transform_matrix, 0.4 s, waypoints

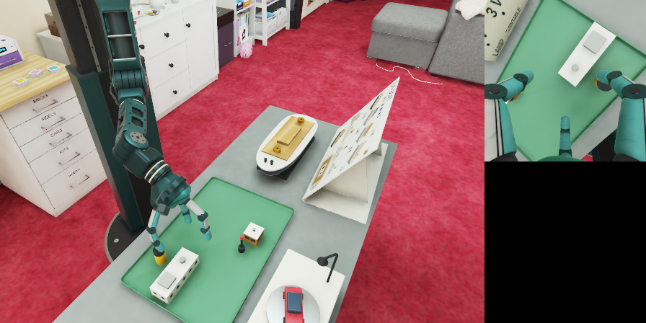R 516 -135 864, 40 -3 -92, -84 -42 -35, 113, tips 0 -65 153, 56 32 152, -56 32 153. Base. Camera 963 -356 1516, -56 51 -66, 67 74 1
matrix: 0.371 -0.839 0.399 0.516 -0.909 -0.416 -0.029 -0.135 0.191 -0.352 -0.916 0.864; gripper: 0.113; thumb: 0.000 -0.065 0.153; index: 0.056 0.032 0.152; middle: -0.056 0.032 0.153
base: 0.000 0.000 0.000

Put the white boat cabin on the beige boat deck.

matrix: 0.328 -0.945 0.001 0.548 -0.945 -0.328 -0.003 -0.203 0.003 0.000 -1.000 0.848; index: 0.056 0.032 0.153; middle: -0.057 0.032 0.153
